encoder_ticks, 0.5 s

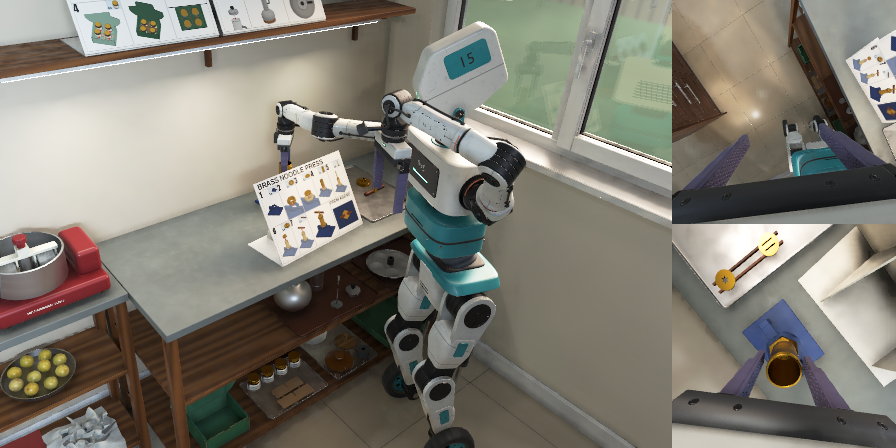R joints 95 15 101 69 -99 -80 119, 400 -633 143, 0 0 -100, 38 92 0, 70. L joints 151 38 -110 103 140 -100 61, 333 167 452, 0 0 -100, 0 -100 0, 128. Torso joints 400. Base. Camera 956 1436 1222, -30 -80 -52, -94 33 5
3131,2220,3195,2833,922,1133,3407,70,3769,2481,791,3225,3637,915,2741,128,400,0,0,2048

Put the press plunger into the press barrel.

3168,2215,3166,2839,897,1102,3412,70,3769,2481,791,3226,3637,915,2741,128,400,0,0,2048
